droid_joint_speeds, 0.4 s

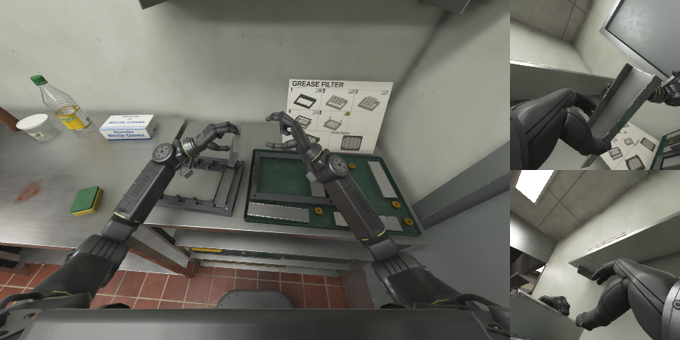R joints 19 27 -23 108 136 -24 -65, 520 -42 269, 31 94 -14, 42 0 91, 60, tips 13 3 105, 20 75 105, 6 76 105, -8 34 55, -18 33 50. L joints 27 31 -24 94 133 -43 -75, 544 69 219, 27 -88 -39, -22 34 -91, 45, tips 12 -10 104, 20 -68 105, 5 -67 105, -8 -34 48, -18 -34 44. Torso joints 788. Base. Head 0 50. Camera 131 1 573, 63 0 -77, 0 -100 0

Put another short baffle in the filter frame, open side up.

[0.00, 0.00, 0.00, 0.00, 0.00, 0.00, 0.00, 0.25, 0.000, 0.000, 0.000, 0.000, 0.000, 0.000, 0.000, 0.000, 0.000, 0.000, 0.000, 0.000, 0.000, 0.000, 0.000, 0.27, 0.31, -0.22, -0.06, -0.48, -0.41, -0.17, 0.63, 0.000, 0.000, 0.000, 0.000, 0.000, 0.000, 0.000, 0.000, 0.000, 0.000, 0.000, 0.000, 0.000, 0.000, 0.000, 0.000, 0.000, 0.000, 0.000, 0.00, 0.00]
